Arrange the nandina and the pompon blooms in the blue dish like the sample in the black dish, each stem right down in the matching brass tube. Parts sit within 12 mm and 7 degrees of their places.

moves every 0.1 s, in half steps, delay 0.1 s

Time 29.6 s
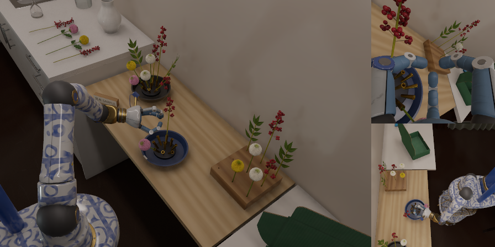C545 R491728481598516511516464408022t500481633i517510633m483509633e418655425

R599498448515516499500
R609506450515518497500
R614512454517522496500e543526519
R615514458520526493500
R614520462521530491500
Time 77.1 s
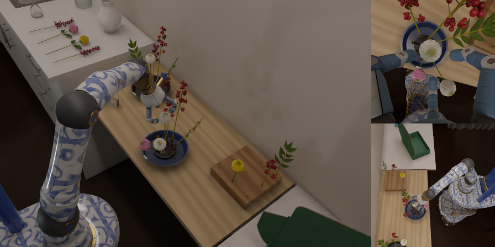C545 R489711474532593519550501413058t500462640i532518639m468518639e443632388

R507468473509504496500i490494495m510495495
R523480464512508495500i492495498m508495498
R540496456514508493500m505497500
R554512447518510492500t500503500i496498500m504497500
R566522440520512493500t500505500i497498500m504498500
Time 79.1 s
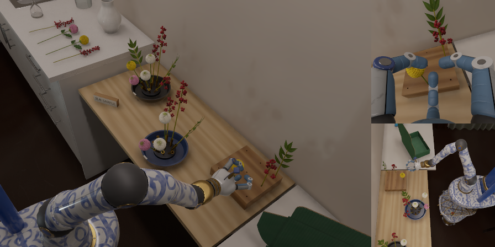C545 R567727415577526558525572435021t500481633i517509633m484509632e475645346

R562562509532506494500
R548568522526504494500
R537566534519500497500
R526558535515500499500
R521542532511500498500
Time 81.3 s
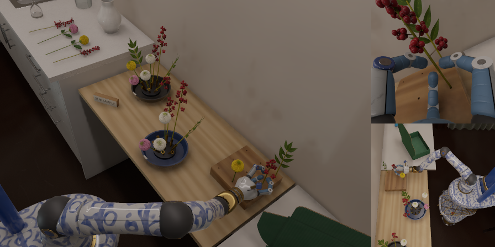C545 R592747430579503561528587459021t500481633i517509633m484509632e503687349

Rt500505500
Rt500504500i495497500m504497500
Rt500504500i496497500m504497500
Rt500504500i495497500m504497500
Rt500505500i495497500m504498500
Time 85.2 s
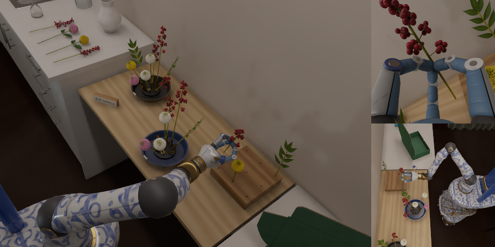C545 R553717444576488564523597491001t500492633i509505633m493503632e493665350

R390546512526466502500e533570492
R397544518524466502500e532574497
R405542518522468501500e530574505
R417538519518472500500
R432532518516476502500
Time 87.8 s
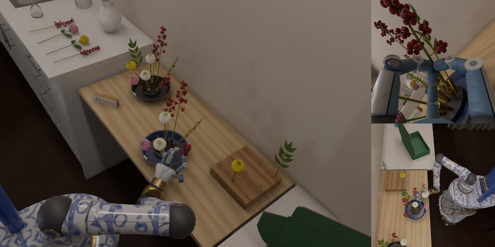C545 R508747457545468583514595529001t500492633i509505633m493503632e507706358

R500500500t500500498i498499497m501501498
Rt500493500i503502499m495504500
Rt500489501i507504500m492506500
Rt500490501i508504501m491506501
Rm494504501
hold
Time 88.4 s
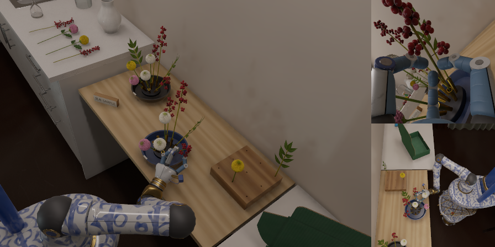C545 R508747457545468583514595528019t500482633i515509632m485509632e507706358

hold
R493504488
R486508474
R482512465
R483512461500500498500e500504484
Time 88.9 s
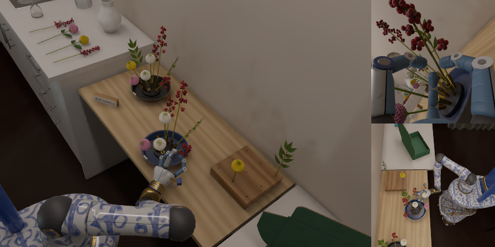C545 R506749453546469583514595528023t500481633i517510633m483510633e507707356

R494506457495502495500e498486481
R511498455487502493500
R529490449480502489500
R545482441477504486500
R560476432471506483500
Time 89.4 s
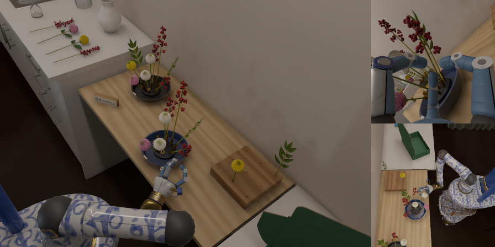C545 R508749441545475586521596517023t500481633i517510633m483510633e506699349

R573472427466508479500
R584468426464510479500e452382476
R591466430462514478500
R601466442461518476500
R608468454461524476500
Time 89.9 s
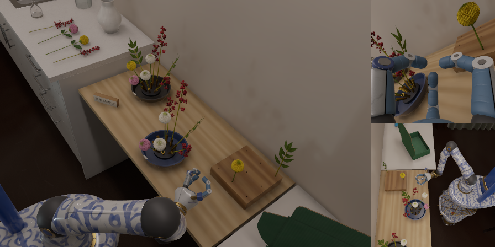C545 R531741422550494586540590483023t500481633i517510633m483510633e495670341

R614476470461526474500
R617484483463526474500
R622492491465524475500
R621498495467522475500
R621506501465520475500
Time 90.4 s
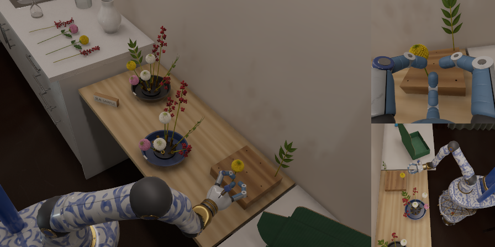C545 R563736415568507573552566446023t500481633i517510633m483510633e489659347

R617512508465516475500
R605518515464512477500
R591522524464508479500e526536556
R571526540464504481500
R553530552463500483500
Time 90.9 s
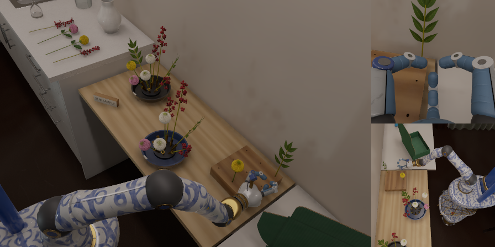C545 R594740420577514562557529423023t500481633i517510633m483510633e497669362

R537534559465498485500
R524534563468496486500
R515526555476496490500
R511518540481498493500
R505510522
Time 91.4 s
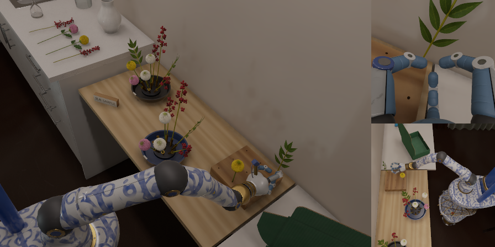C545 R601747432577520560561503421023t500481633i517510633m483510633e499676372

hold
hold
hold
R511500513
R523502522
R529502526
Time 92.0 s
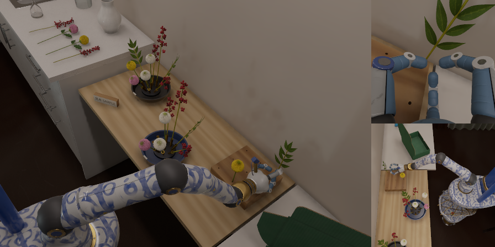C545 R602747435577521560561500421023t500481633i517510633m483510633e499678375

R527500523
R524500520498502500500
R517500514
R509500506500500500500
hold
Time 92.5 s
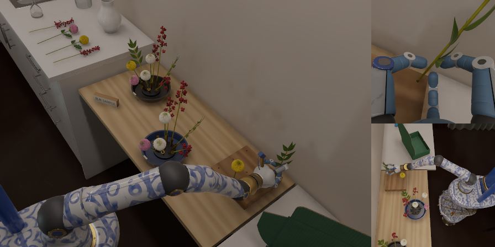C545 R609748441578522559561499420023t500481633i517510633m483510633e501684378

hold
hold
R498500501t500506500i496498500m504497500
R497500503
R497500503t500505500i495498500m505497500
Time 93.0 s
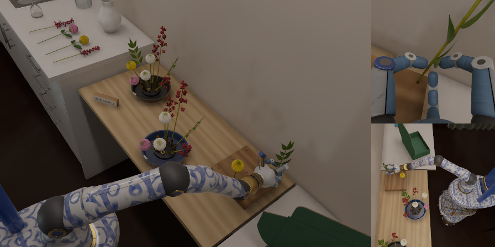C545 R609748442578521559561500421016t500485633i514508633m486508633e501685378

Rt500504500i495497500m505498500
Rt500504500i496497500m505498500
Rt500504500i496497500m505497500
Ri495497500m505497500
Rt500499499i495497499m505497499
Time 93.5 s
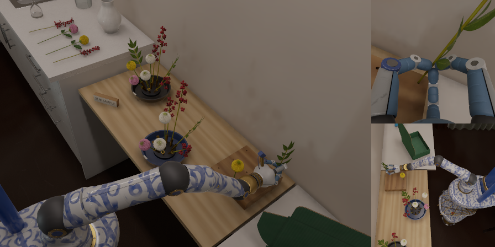C545 R609748442578521559561500421005t500489633i510506633m491505633e501684378

Rt500499499i495497499
Rt500503498i497498497m502498497
Rt500507497i495497495m505497495
hold
Rt500505498i496497497m504497497
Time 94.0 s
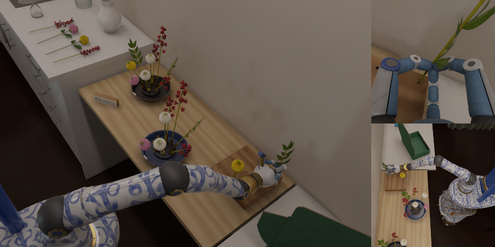C545 R609748442578521559561500421001t500490633i507504633m494504632e501684378

R500498500
hold
R500494500
R500486500
R500476500
R500464500
R500454500
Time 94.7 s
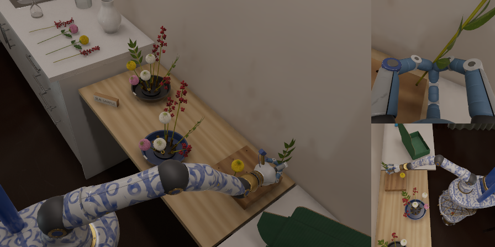C545 R609744442578521559561500421001t500490633i507505633m494505633e501682378

R500450500
R500454500
R500472500
hold
hold
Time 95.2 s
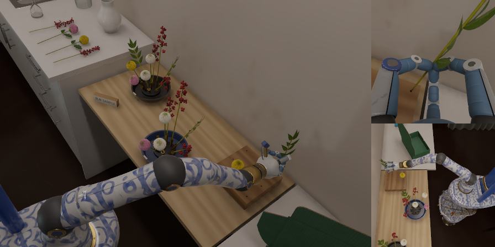C545 R609734442578521559561500421001t500490633i507505633m494505633e498675377

hold
R494486501e492486506
R487470501499500498500
R474454504
R463446507499498496500
R446438511499498494500
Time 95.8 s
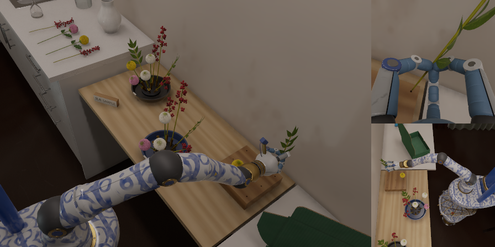C545 R606728442578521559561499421001t500490633i507505633m494505633e495670377

R432430516499498494500
R419424519498498493500
R410424523498498493500
R405428526498496493500
R402434530497496495500
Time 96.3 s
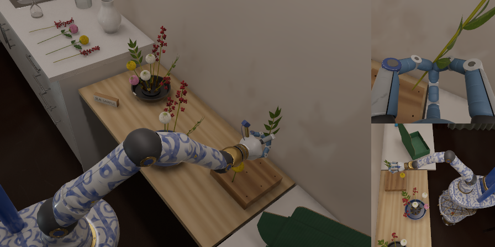C545 R586709446578516560562494422001t500490633i507505633m494505633e480650378

R399438533497496495500
R396444536497496495500
R393450540497494495500
R391456541497494497500
R391462543495494497500
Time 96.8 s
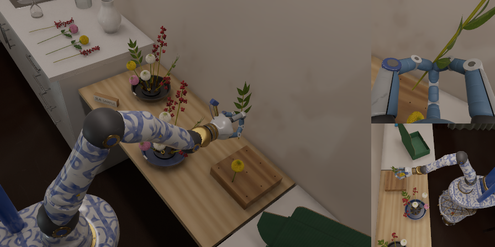C545 R559693455576514563564489424001t500490633i507505633m494505633e458635378

R390468545495494497500
R390474547494494499500
R390476547492494498500
R390478547490494498500
R390482547490494498500
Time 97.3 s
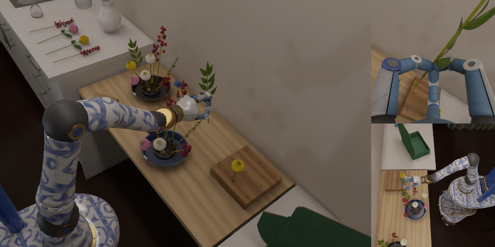C545 R528684467574515566568483428001t500490633i507505633m494505633e439628375

R388486545488494497500
R389488543487494495500
R390496545485494494500
R394508548483496494500
R406526549483498492500
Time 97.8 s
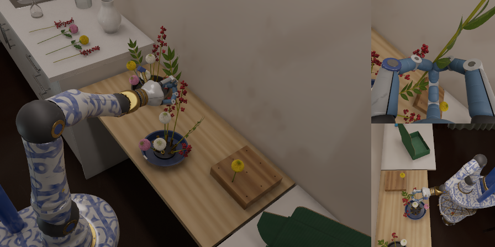C545 R497681479571520568570472435001t500490633i507505633m494505633e428626372

R420542550483498492500
R433560556484498490500
R442576560484500488500
R454590561485502486500
R463600557487502486500
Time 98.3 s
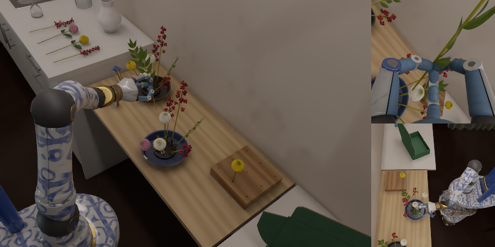C545 R476695494572524565568456441001t500490633i507505633m494505633e432630388

R476608548488502489500e509562607
R487610536490502489500
R497602520494500490500
R507592504496500493500
R513576491495500495500
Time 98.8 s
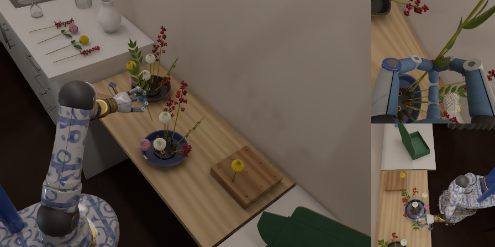C545 R470723505576522561561443444001t500490633i507505633m494505633e435647416

R514560485
R514540485
R512526486
hold
hold
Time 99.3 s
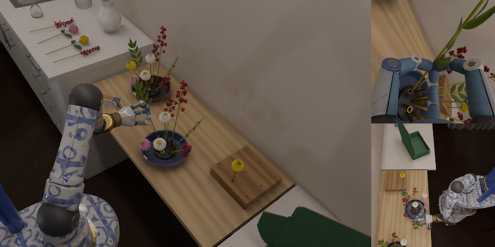C545 R473738502577521560559440446001t500490633i507505633m494505633e437655424

R500500500
hold
hold
R502502499
R507504498502500500500
R507506498
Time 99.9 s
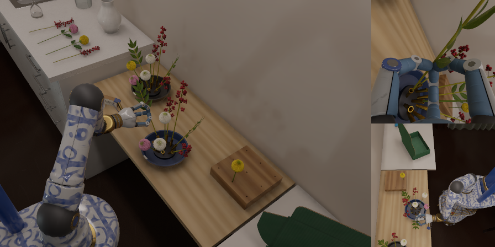C545 R474739502577521560559441446001t500490633i507505633m494505633e437655424

R505508495
R506514491
R509518488
R512524484
R512528484499500498500
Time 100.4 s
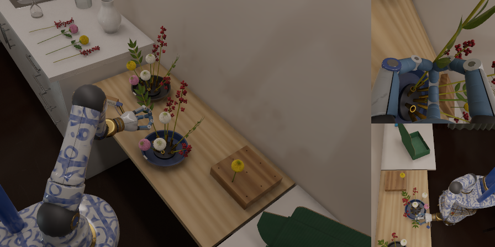C545 R476743500577521561559441445001t500490633i507505633m494505633e438657425

R510526486497500497500
R507520489
R506512493
hold
hold
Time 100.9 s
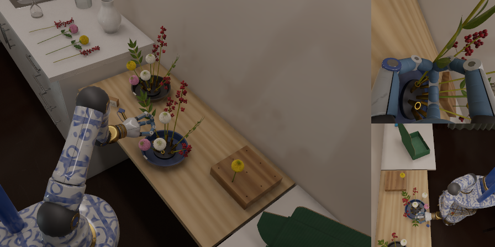C545 R478748497577521560559439446001t500490633i507505633m494505633e440661427

hold
Rt500503498i497498497m502497497
R500500498t500498499i502501499m497500499
Rt500492500i508504499m492504500
Rt500491500i510504500m490505500
Ri508504501m492504501
hold
